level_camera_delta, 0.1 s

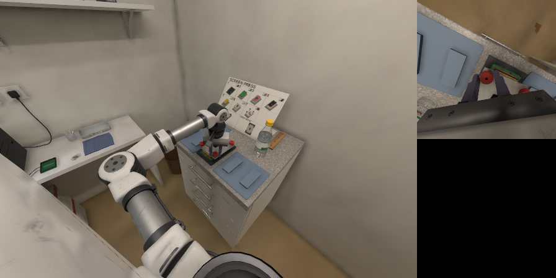R 33 491 479, 0 100 1, -99 0 14, 32. Base. Camera 552, 0 64 77, 100 0 0

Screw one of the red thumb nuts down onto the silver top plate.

R500500500500443500500 B500500500
